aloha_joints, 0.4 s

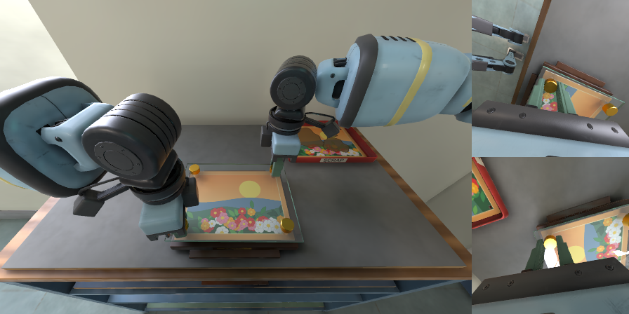R joints 141 26 -103 98 106 -84 163, 511 -101 80, 0 -1 -100, -100 7 0, 24. L joints 126 33 -81 129 99 -97 -162, 366 106 79, 0 2 -100, 98 20 1, 24. Torso joints 331. Base. Head 0 44. Camera 220 0 396, 72 0 -69, 0 -100 0
[2.202, 0.575, -1.422, 2.250, 1.733, -1.700, -2.824, 0.22, 2.459, 0.459, -1.804, 1.714, 1.843, -1.462, 2.849, 0.22, 0.331, 0.000, 0.000, 0.000, -0.001, 0.768]

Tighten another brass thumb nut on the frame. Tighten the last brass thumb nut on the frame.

[2.206, 0.572, -1.426, 2.243, 1.739, -1.695, -2.629, 0.31, 2.440, 0.465, -1.778, 1.717, 1.824, -1.479, 2.656, 0.31, 0.331, 0.000, 0.000, 0.000, -0.003, 0.768]
